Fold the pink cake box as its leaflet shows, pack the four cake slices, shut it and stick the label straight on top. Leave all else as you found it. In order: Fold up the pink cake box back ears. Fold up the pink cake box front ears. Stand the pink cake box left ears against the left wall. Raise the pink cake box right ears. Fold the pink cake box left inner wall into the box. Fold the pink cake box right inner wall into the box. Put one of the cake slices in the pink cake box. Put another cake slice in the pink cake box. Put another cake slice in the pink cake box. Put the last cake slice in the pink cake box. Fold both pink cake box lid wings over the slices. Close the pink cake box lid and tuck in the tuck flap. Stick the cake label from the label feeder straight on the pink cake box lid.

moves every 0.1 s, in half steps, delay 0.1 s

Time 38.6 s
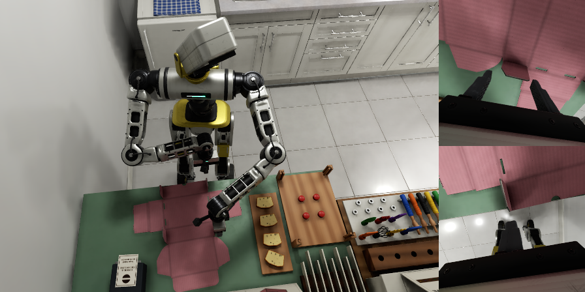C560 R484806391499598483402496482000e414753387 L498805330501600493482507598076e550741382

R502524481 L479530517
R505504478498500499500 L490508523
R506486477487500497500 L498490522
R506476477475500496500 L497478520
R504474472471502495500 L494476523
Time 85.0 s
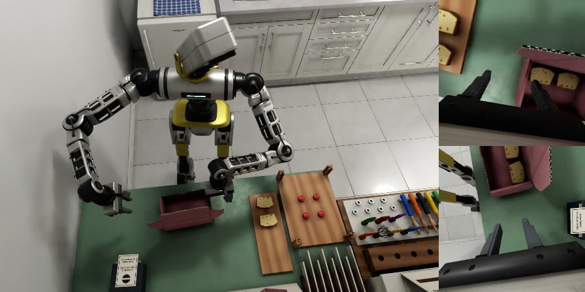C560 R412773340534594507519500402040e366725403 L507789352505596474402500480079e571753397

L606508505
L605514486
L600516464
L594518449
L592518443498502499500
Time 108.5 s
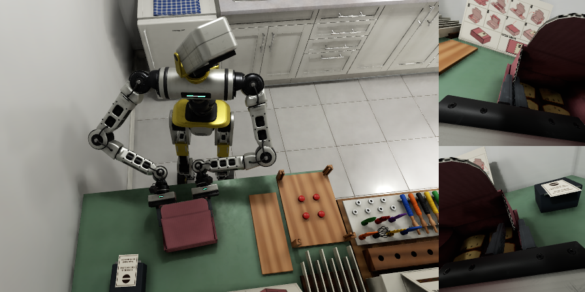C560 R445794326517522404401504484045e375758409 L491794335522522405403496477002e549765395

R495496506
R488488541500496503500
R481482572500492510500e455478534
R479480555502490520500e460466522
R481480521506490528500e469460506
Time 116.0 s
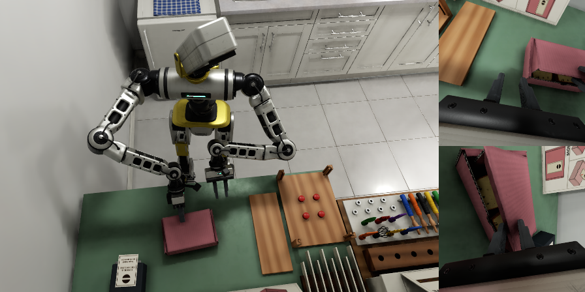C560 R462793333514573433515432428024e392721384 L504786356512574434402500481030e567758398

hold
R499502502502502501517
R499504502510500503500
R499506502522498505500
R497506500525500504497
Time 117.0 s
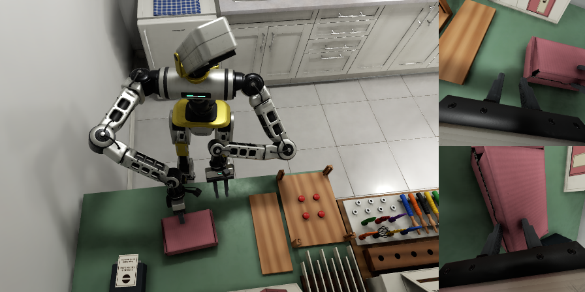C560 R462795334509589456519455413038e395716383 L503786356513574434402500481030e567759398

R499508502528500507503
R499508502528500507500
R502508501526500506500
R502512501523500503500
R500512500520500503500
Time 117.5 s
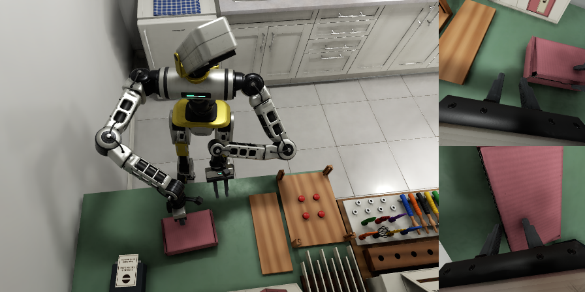C560 R462796335504598482521482404041e403718381 L503786356513574434402500481030e567759398

R501512498519500505500
R500514497519500505500
R500510497518500504500e531512494
R501474493e517486495
R501440486502500501500e506470499
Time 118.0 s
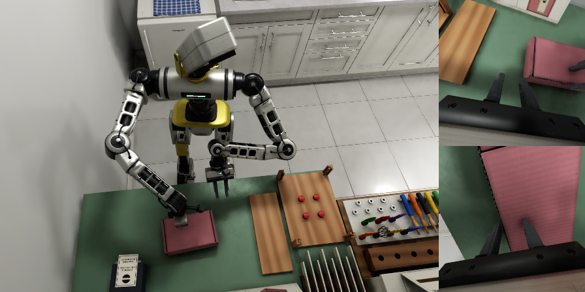C560 R462799334501600499521499402041e409722379 L503786356513574434402500481030e567759398

R500450490e503474500
hold
hold
hold
R479498488486502499500 L499498494501508498500
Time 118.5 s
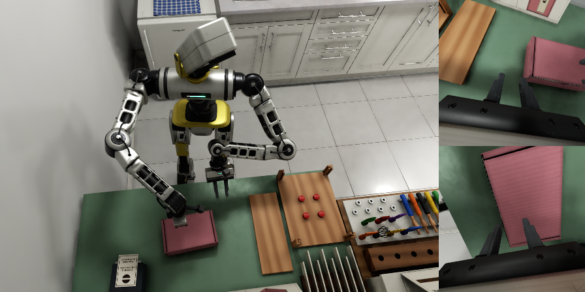C560 R462790333500600500521500402041e410717379 L503786356513574434402500481030e567759398

R459494478470504496500 L498496486503518500500
R450492473464504494500 L495496483503520500500
R451492474463504496500 L497496485503520500500
R451492474464504497500 L498496483503522500500
R451490474465502495500 L498496483503522500500
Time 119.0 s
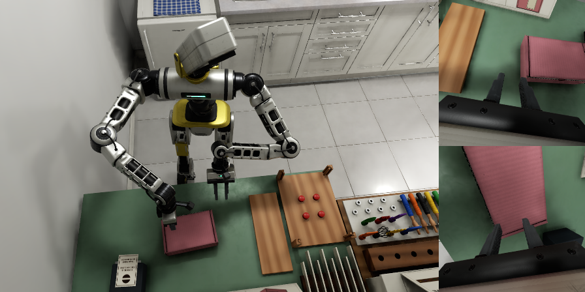C560 R451788326503596471517471406041e393713384 L503785352502576435400501497030e572755399

R451490474465502495500 L497496485503522500500e520478503
R450492476465504495500 L496496486503522500500e519478502
R453492475465504495500 L497496485503520500500
R453494475464504497500 L497496485503520500500
R450498476463504496500 L497494485503520500500
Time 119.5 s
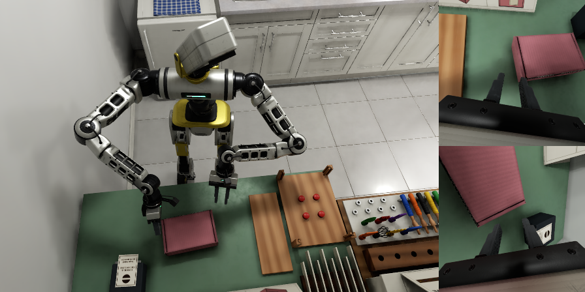C560 R439786320506582444513443419041e382713390 L502784348491577437401501516030e576751400

R451500479464502494500 L497494485503522500500
R452500477465502495500 L498496486503522500500
R450500476464504497500 L498496486503520500500
R450500476463504496500 L498496486503520500500
R449500477463504496500e476546530 L497496485503522500500
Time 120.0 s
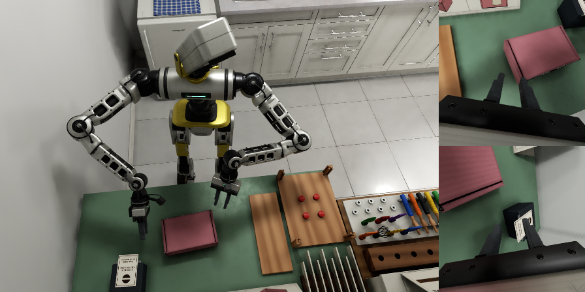C560 R424786313507556417507417445041e369726400 L501783343478579443407501537030e580746401

R449500477463504496500 L497496485503522500500
R455500480464504497500 L498496486503520500500
R463500486473502499500 L500496490503514500500
R476498491481502498500 L499498494500510500500
R490498497 L500500497
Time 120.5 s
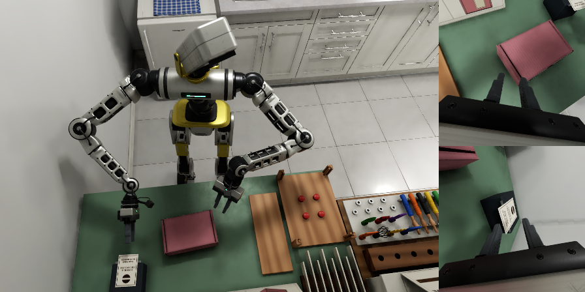C560 R413786308506530405502405470041e365735406 L501782340469581450415500552030e581744401

R497500498497500500500
hold
R500500500
R500502500
R500522490
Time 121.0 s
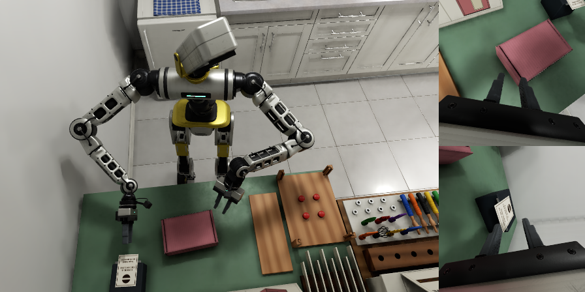C560 R411786307506526404502403474041e365737406 L501782340468580450416500554030e582744401

R500542477
R502546466
R501536460
R502520466
R501506473e519500482
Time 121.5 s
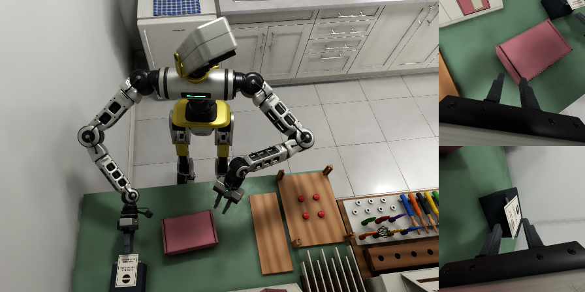C560 R411795299506526404502403474041e371743402 L501782340468580450416500554030e582744401

R500500477
R501500480
R502500488
hold
R500500500
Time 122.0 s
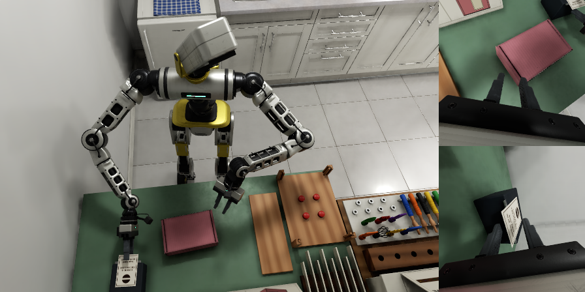C560 R412796294506526404502403474041e376743399 L501782340468580450416500554030e582744401

hold
R500500500500500500460
hold
hold
hold
R500502503
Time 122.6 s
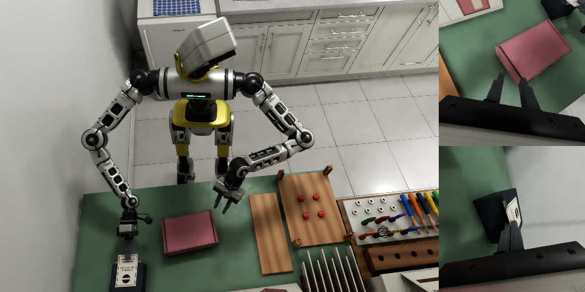C560 R412795294506526404502403474000e376743399 L501782340468580450416500554030e582744401

R500496510
R499486524 L498500499
R497456546 L492500491
R500434561 L485500480501500498500
R514434570498498499500e453458537 L483502476
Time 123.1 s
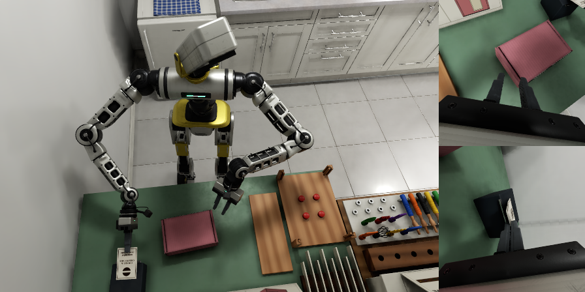C560 R411787303506526404502403474000e367738404 L499782338468581450416500554030e580744399

R534444570497496500500e468468528 L481500475
R562466560494494501500e490492510 L481500475
R585490550493492499500e510512490 L483500476
R595502545493492499500e526526477 L483502476
R597504541491492498500e535532472 L483502476
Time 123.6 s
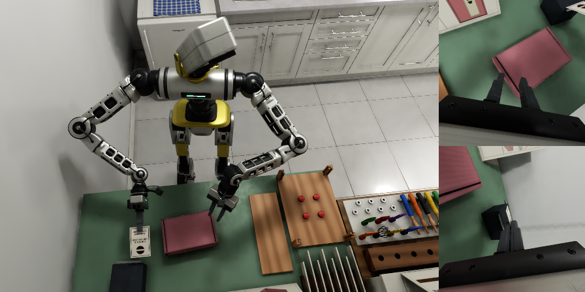C560 R429780320511521403503402479000e366737405 L494782331469581451416500554030e573745394

R597506541491492498500e540532468 L483502476
R597506541493492499500e546532468 L481500475
R597508541493492499500e549536470 L481502475
R593506541491492498500e554538474 L485502478
R570504530494494498500e543528481 L488502483
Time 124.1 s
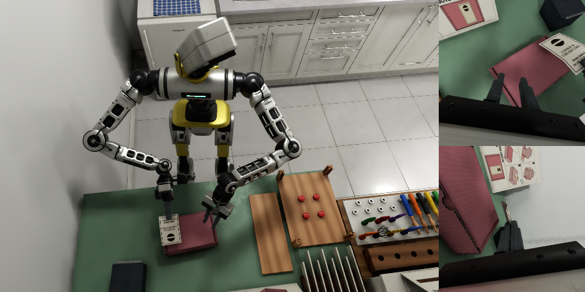C560 R453781331518515403503401486000e376744398 L490783325469581451416500554030e568745391

R546502519497496500500 L492500488
R523502510
hold
hold
hold
R501514493498498499500 L477504487
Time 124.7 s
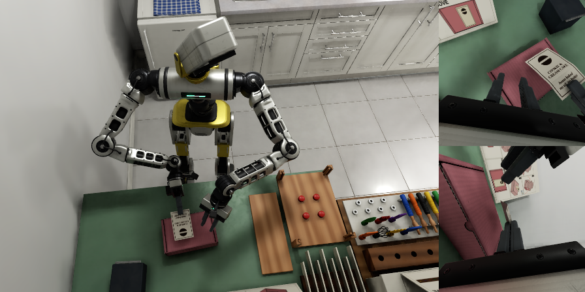C560 R462782335521513403503401488000e383749396 L488783322469581450416500554030e565745389

R502530488496498499500 L456510475
R501536486496500499500 L447512471
R503534487496500499500 L450510470
R502526494 L452510477
R500522500 L456514485
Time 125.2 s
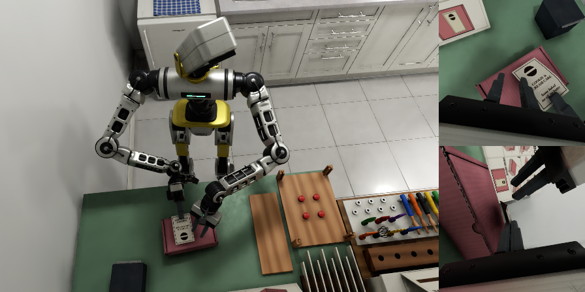C560 R462789331521509403502400492000e387754396 L477785315469581451416500554030e551746384

R500518500 L459518488499498502500e462500490
R500518500e506504499 L463522489
R500518500e506502499 L467528489500500500500
R500516500e504504501 L474534494
R500512500 L486534499
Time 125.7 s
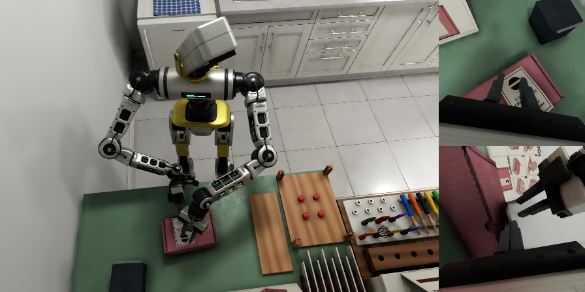C560 R462794331521509403502400492000e388755396 L467791312469581450415500553030e542746382

L497528500
L500524500
L500520500
L500516500
hold
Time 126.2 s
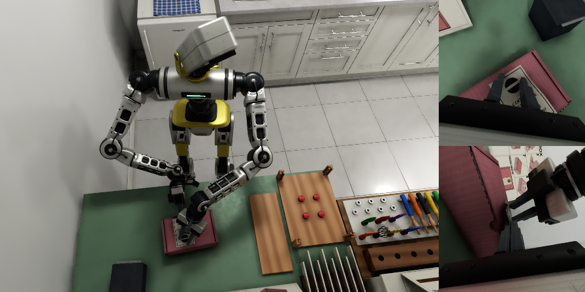C560 R462795331521509403502400491000e388756397 L465797312468581450416500554030e540749383

hold
R499498502500500500510
R499496502
R500496500
R500496500
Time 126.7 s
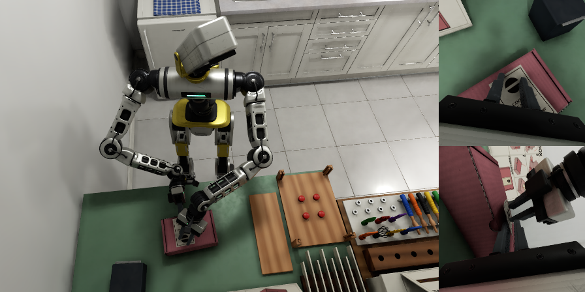C560 R462795332521509403502400491010e388756397 L465797312468580450416500554030e540749383

R498496512
R493498525
R491500531
R488498528 L499508502
R473498514504500501500 L498494509
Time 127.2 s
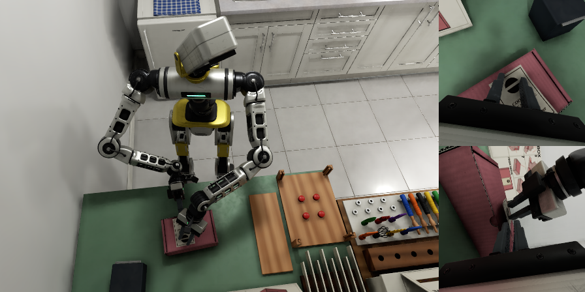C560 R461794337521509403502400491010e386756398 L465797312468580450416500554030e540749383

R453498498509500502500e460470509 L495480522
R445496492512500502500 L491476534
R449496490512500502500 L492490539
R469498494 L496508528
L498520512
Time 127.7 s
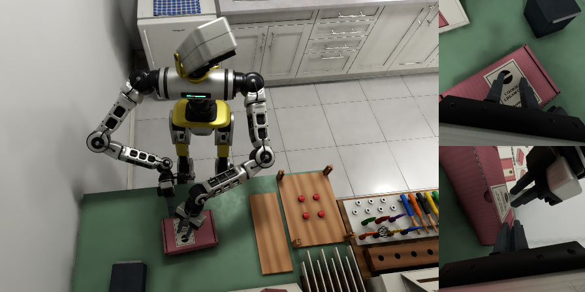C560 R449793337521517404504402483010e375749402 L463794319469581450416500554030e543750384

R498502499 L499522502
R494500498 L499518502
R472494490507500501500 L498496512
R448490482515500504500 L494478523
R437488480518500504500 L491476534
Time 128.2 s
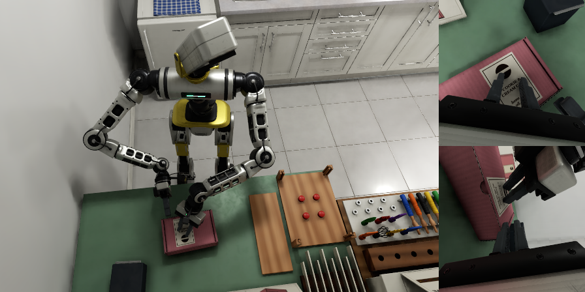C560 R444792335521521405504402479010e370745404 L463797322469581450416500554030e543751384

R440488483516498502500e460448522 L493490541
R463492489510500503500e478466511 L495510529
R490498497504500501500 L497522510
R500502500 L498526503
L500518503
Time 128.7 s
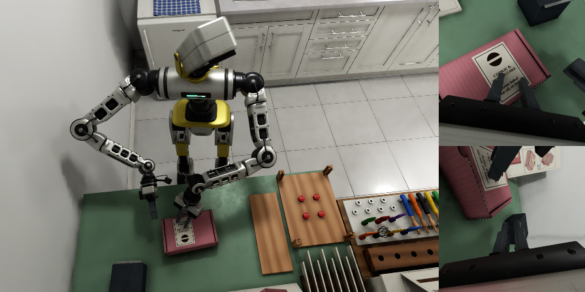C560 R434790332521531407507405470010e365738408 L461797328469581450415500553030e544753386

L500486500
L500462500
L500466500
L500488503
hold
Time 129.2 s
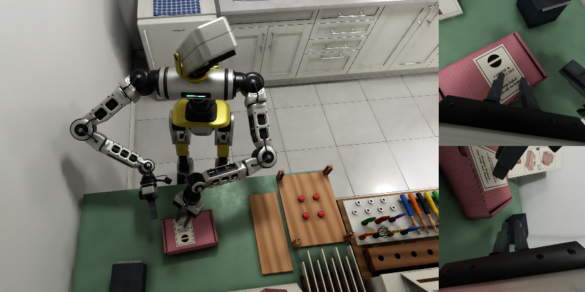C560 R434790332521531407507405470010e365738408 L461793329469581450416500554030e545752385

hold
R492490491504500501540 L536484513500500500540e539488503
R487480482510500503540 L571466526500500500540e578482511
R486476479513500503540 L586462530500500500540e588482518
R485478480513500503534 L585464532500500500520
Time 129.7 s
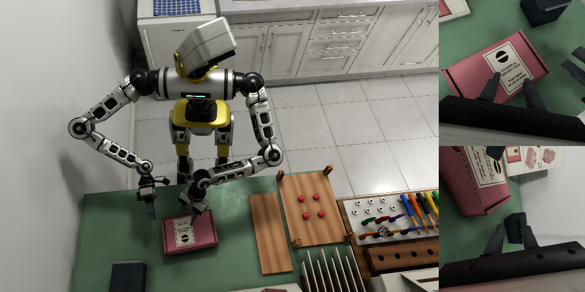C560 R432787329521536409508407465050e363733407 L471788333469581450416500554070e558749387

R481478479512500502500 L584462533
R481476479512500502500 L584462533
R483476479512500504500 L585464532
R485478480512500504500 L582464532
R488484486509500502500 L564472525
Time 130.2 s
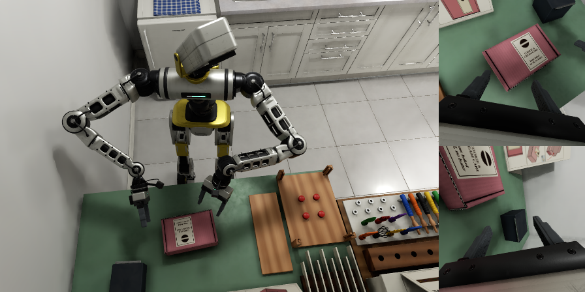C560 R427781324519547414511412455080e362724407 L494778342468581450416500554080e579743398

R492488491504500501500 L542482515
R497496495503500500500 L519492508
hold
R500500500
hold
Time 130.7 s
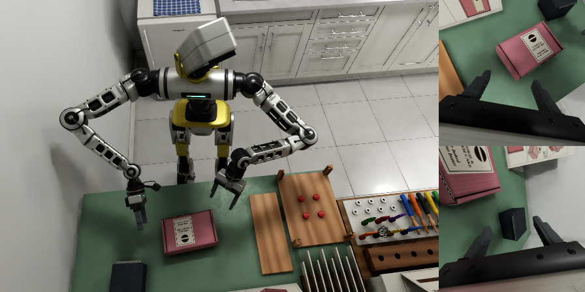C560 R426779322519550416511413451080e362722407 L502774345468581450416500554080e584741402

hold
hold
hold
hold
hold
